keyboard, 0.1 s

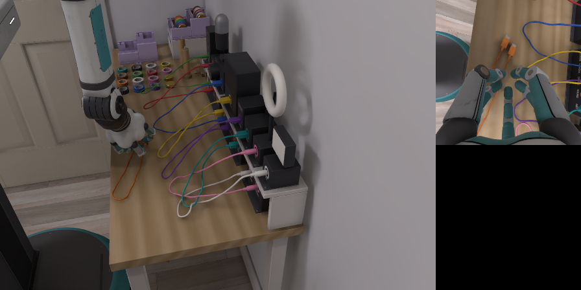R -238 610 841, 7 82 57, 88 21 -42, 26, tips 0 -21 146, 20 -6 147, 12 17 147, -12 17 146, -20 -6 147. Base. Camera 682, -1 60 80, 100 2 0

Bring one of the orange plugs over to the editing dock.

> f2 w6 i1 q3 l1 x1
